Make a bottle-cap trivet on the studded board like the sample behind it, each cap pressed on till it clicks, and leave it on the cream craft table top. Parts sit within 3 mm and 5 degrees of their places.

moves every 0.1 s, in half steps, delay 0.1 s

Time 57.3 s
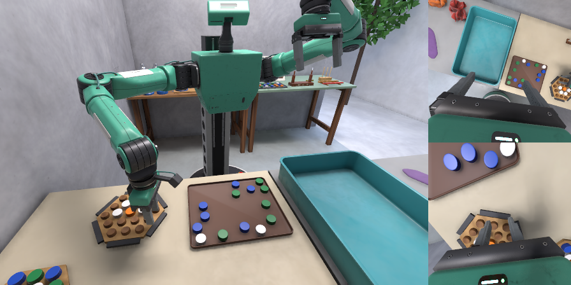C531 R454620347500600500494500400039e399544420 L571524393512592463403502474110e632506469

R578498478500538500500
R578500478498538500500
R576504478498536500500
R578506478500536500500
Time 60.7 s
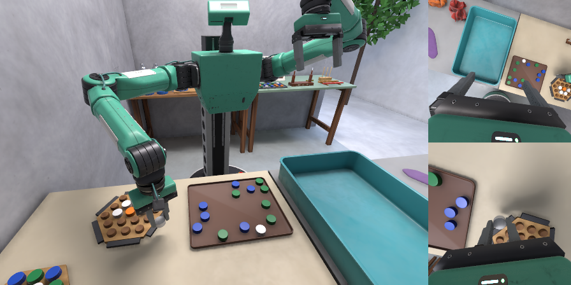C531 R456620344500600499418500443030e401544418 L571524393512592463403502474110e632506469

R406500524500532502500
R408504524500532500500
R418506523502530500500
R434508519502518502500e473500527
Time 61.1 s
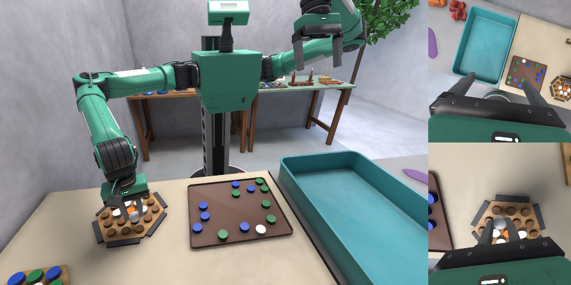C531 R436620349500600499407500464030e388545428 L571524393512592463403502474110e632506469

R455510513500506502500
R477510507
R492510505
R500504502
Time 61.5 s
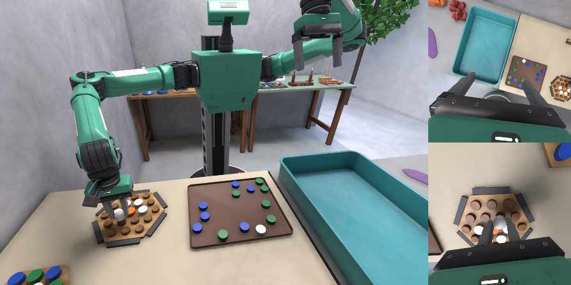C531 R425623352500600500404500472030e384546432 L571524393512592463404502474110e632506469

hold
hold
hold
R500506502
R502516500
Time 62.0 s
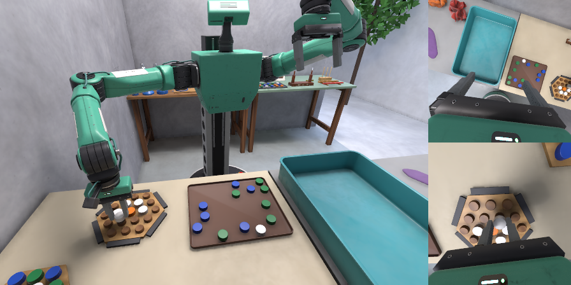C531 R425624352500600500404500472030e384546432 L571524393512592463403502474110e632506469

R502520500
R502516500
R500514502
R500514504
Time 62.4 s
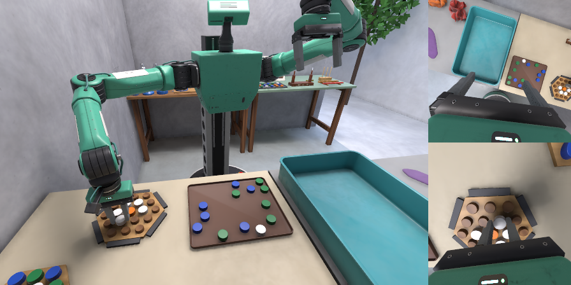C531 R425628351500600500404500472030e384547431 L571524393512592463403502474110e632506469

R500510504
R500514504
R500512502
hold
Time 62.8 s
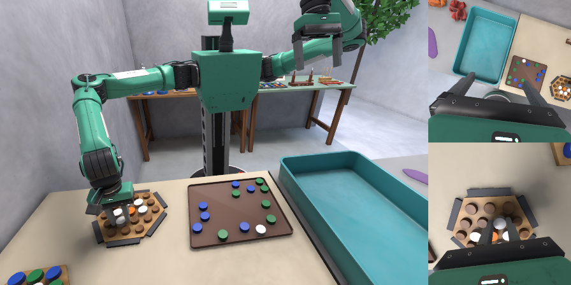C531 R425629351500600499404500472030e385548431 L571524393512592463403502474110e632506469

hold
R500500502
R500492502
R500490502
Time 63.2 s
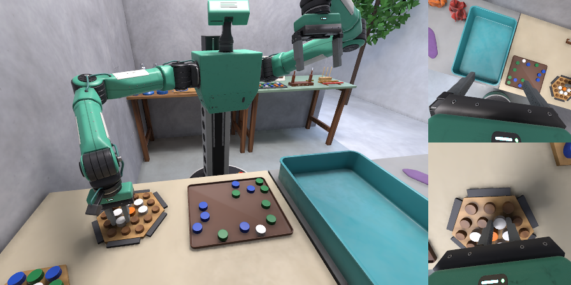C531 R425629351500600500404500472030e385548431 L571524393512592463403502474110e632506469

hold
hold
hold
R502494502
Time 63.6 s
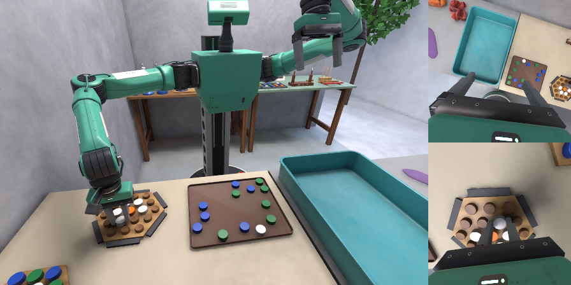C531 R425628351500600500404500472030e384547432 L571524393512592463404502474110e632506469

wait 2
R502498502
R502502502500500498510
R502502502500500498505
R500496502
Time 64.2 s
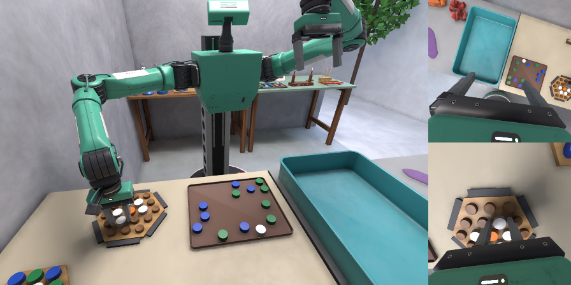C531 R425629351500600500404500472036e384548431 L571524393512592463403502474110e632506469

R506484503500500500497
R516468502500500500504
R544462499500498500500
R572466496500496500500
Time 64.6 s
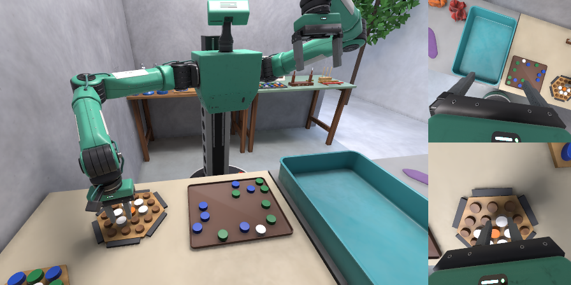C531 R427625351500600500404500472039e384547431 L571524393512592463403502474110e632506469

R596476496500494500500e548486457
R608482495500494500500e557484452
R614486494500494500500
R614492494500494500500
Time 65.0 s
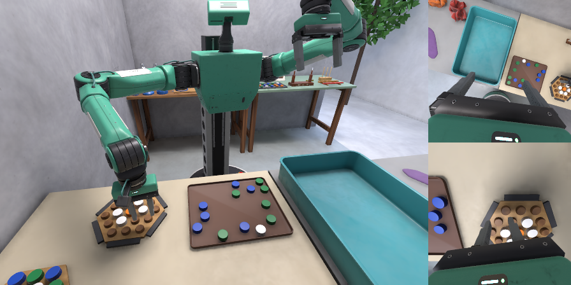C531 R448620350500600500405500468039e393544424 L571524393512592463404502474110e632506469

R614494494498494500500
R616496496498494500500
R616496496500494500500
R616496494500494500500e590502456
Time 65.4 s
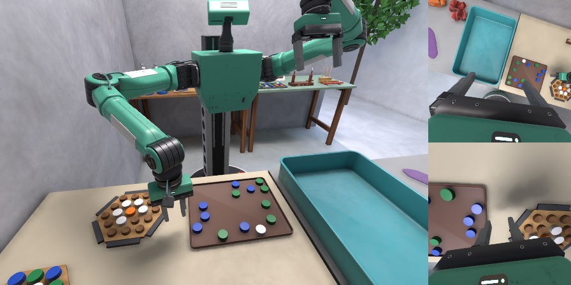C531 R472620348500600500407500463039e407544414 L571524393512592463403502474110e632506469

R616498494500494500500e594502460
R612498494500494500500e595502466
R614500494498494500500
R614500494498494500500
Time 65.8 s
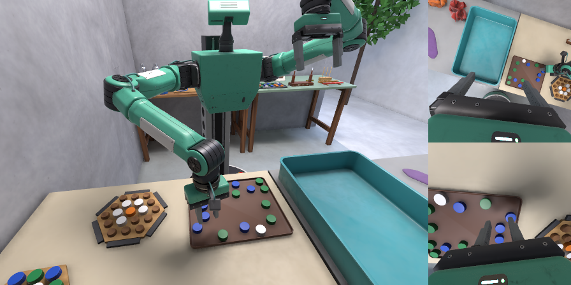C531 R496620345500600500409500459039e425544406 L571524393512592463404502474110e632506469

R614502494500494498500
R612502494500494498500
R602506495498494500500
R588510497498494500500
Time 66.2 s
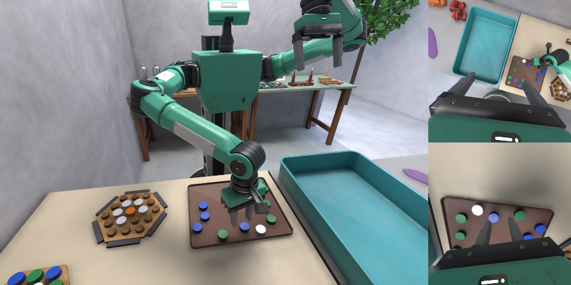C531 R520621344500600501410500455039e446546402 L571524393512592463403502474110e632506469

R568514497
R544516497
R522514500
R508512501
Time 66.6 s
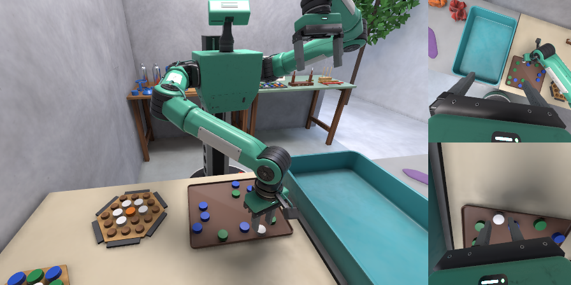C531 R533624342500600500411500454039e462550401 L571524393512592463403502474110e632506469

hold
hold
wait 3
R498498502
R496498502
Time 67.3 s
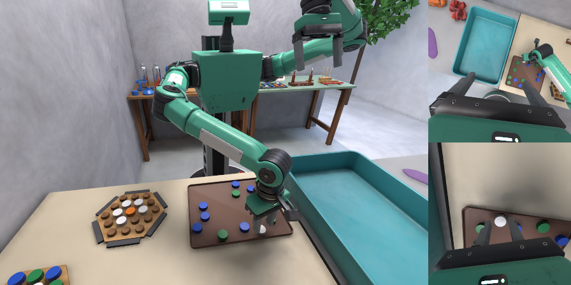C531 R533625342500600500411500454039e463551401 L571524393512592463403502474110e632506469

hold
hold
hold
R498508504
R497516506
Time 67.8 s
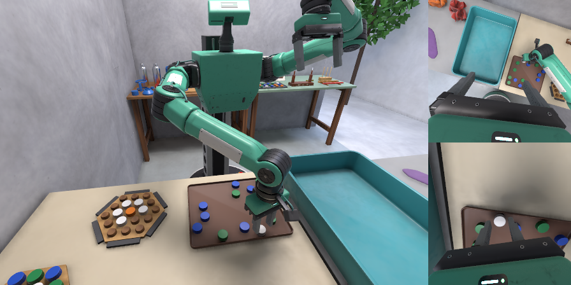C531 R533625342500600500411500454039e463551401 L571524393512592463403502474110e632506469

R497518506
R498512504
R498508502
hold
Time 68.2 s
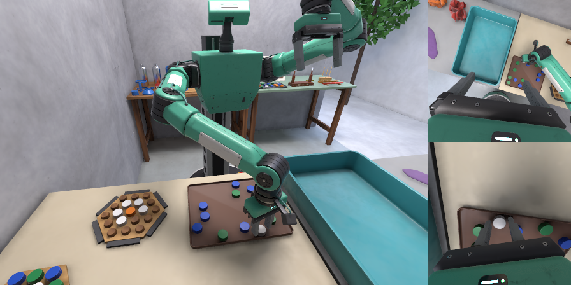C531 R532629343500600500411500454039e462552401 L571524393512592463403502474110e632506469

hold
R500498502500500500462
hold
hold
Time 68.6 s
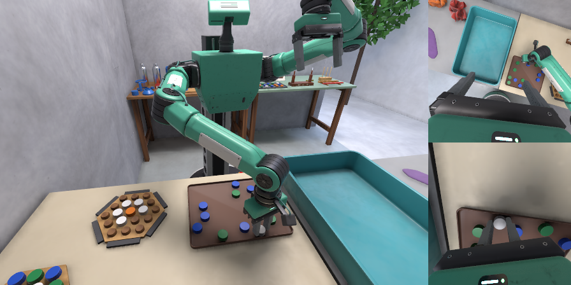C531 R532629343500600500411500454029e462553401 L571524393512592463403502474110e632506469

hold
R498496504
R494482505
R484466504
R458460504500496500500
R430462507500494500500
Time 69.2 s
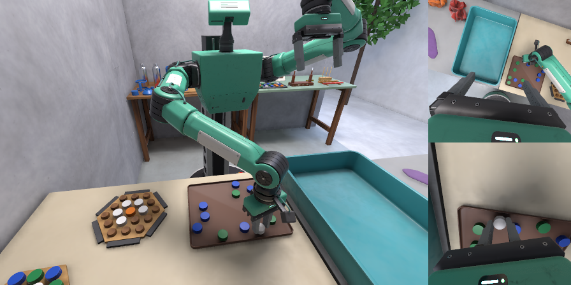C531 R531626343500600500411500454029e460551401 L571524393512592463403502474110e632506469

R405472510500494500500e414476503
R391478512500494500500e404478508
R385488514502494500500e403484514
R385492512502492500500e406490520
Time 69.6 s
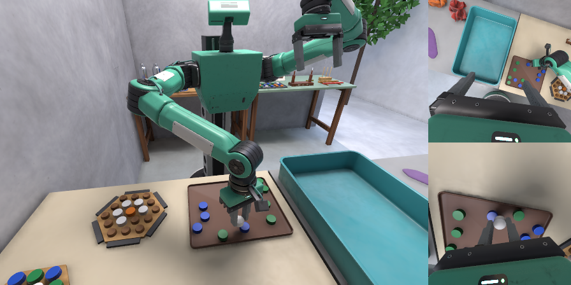C531 R513621345500600499414500450029e442545402 L571524393512592463403502474110e632506469

R385496512500492500500e408498524
R383496513500494500500
R383496515500494502500
R385498514500494502500
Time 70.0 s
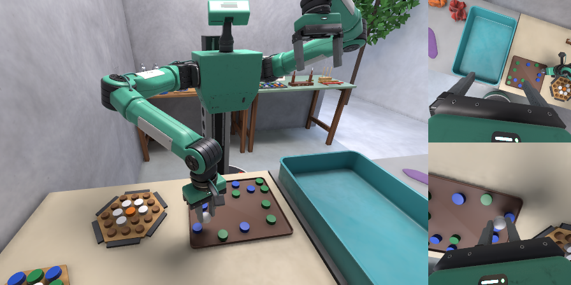C531 R489620347501600499416500445029e420543408 L571524393512592463403502474110e632506469

R387498512500494500500
R386498510502494500500
R387498512502492500500
R389500512500492500500
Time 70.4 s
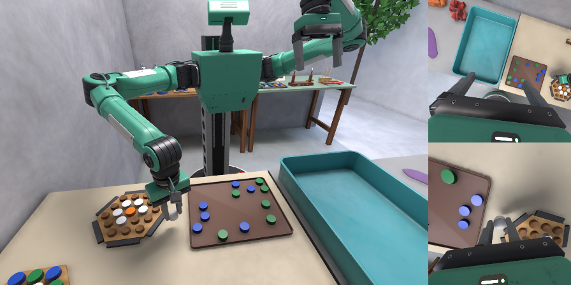C531 R464620350500600500419500442029e402544417 L571524393512592463403502474110e632506469

R397502513500494500500e448498540
R413504511500494502500e461498532
R432506507
R452508505
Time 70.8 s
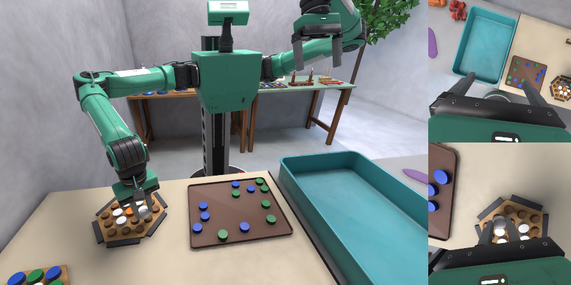C531 R442621352501600500422500437029e390544426 L571524393512592463403502474110e632506469

R474510505
R488508503
hold
hold
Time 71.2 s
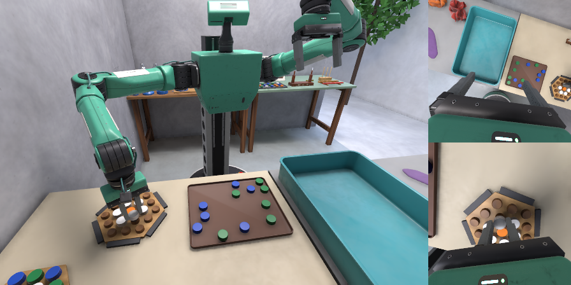C531 R435623353500600500422500437029e387545429 L571524393512592463403502474110e632506469

R502498504
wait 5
R502496502
hold
hold
hold
R502504502
R502512504
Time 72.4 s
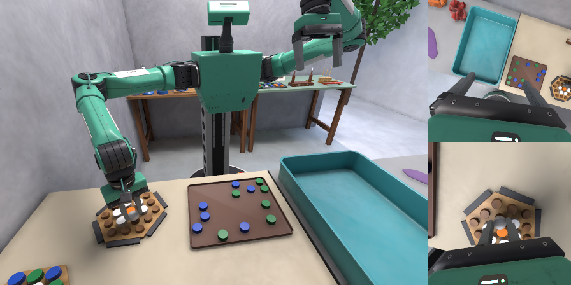C531 R435623353500600500422500437029e387546429 L571524393512592463403502474110e632506469

R502518504
R500516502
R500514502
R502514502
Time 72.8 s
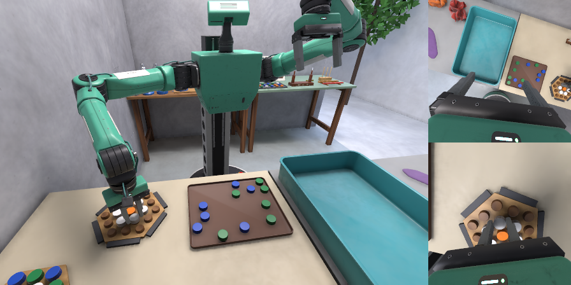C531 R435627353500600500422500437029e387547429 L571524393512592463403502474110e632506469

R502512502
R502510502
hold
hold
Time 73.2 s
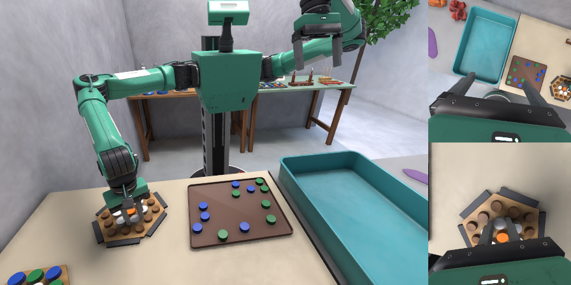C531 R435628353500600500422500437029e388547428 L571523393512592463403502474110e632506469

R500500504
R500492504
R502490504
hold
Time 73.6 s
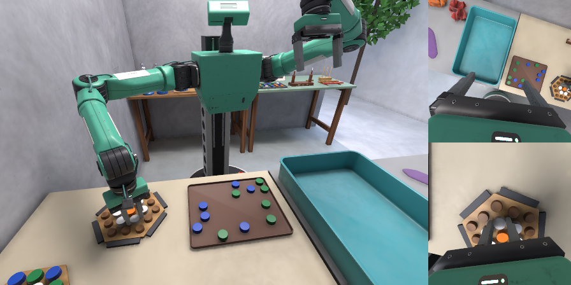C531 R435628353500600500422500437029e388547428 L571524392512592463403502474110e632506469

hold
R502492502
hold
hold
R502498502
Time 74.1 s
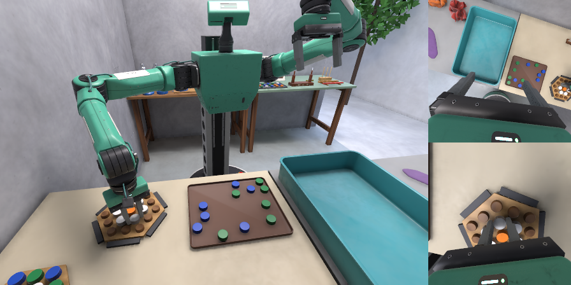C531 R435628353500600500422500437029e387547429 L571524393512592463403502474110e632506469

R502502502500500500510
R502502502500500500505
R500498504
R504482502
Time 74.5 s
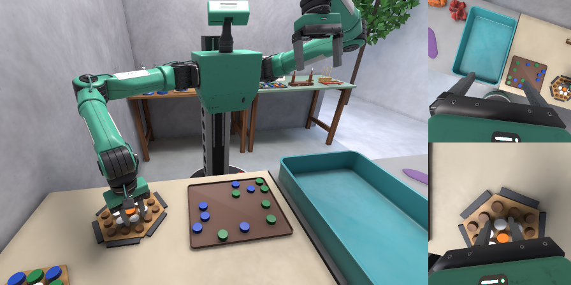C531 R436628353500600500422500437039e388547428 L571524393512592463403502474110e632506469

R514466501
R542462496498496500510
R569466491500492500505
R593474486500492500500e557484454
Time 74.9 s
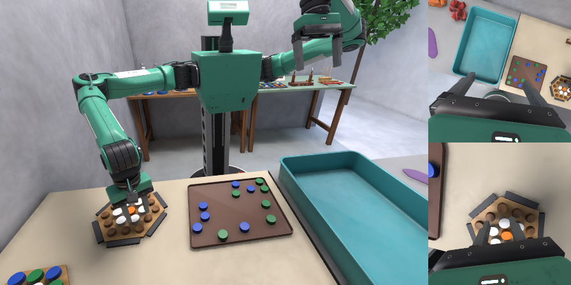C531 R441622352500600499424500436048e389546427 L571524393512592463404502474110e632506469

R603482483500492500500
R607490483500492500500
R609496484500492500500
R609498484500492500500
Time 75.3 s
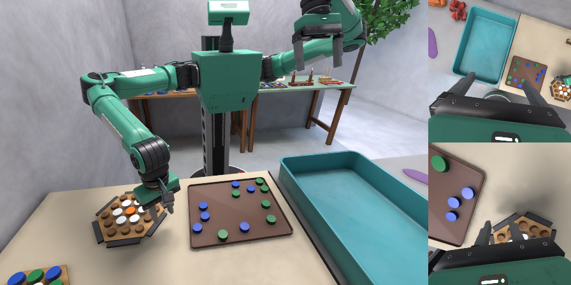C531 R463620348500600500427500431039e401544418 L571524393512592463404502474110e632506469

R609498482498492500500
R609500482498492500500
R607502485500492500500
R599506485500492498500
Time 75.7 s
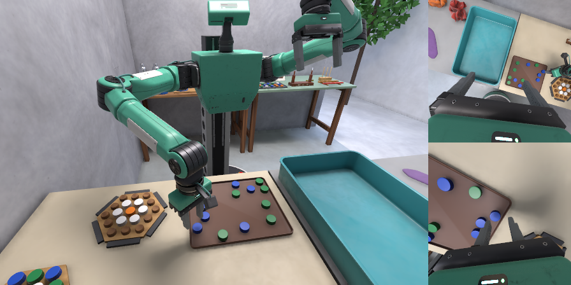C531 R486620343500600500432500427039e419545409 L571524393512592463404502474110e632506469

R585510487498492498500e584510475
R563518491498494500500
R544518495
R520518500
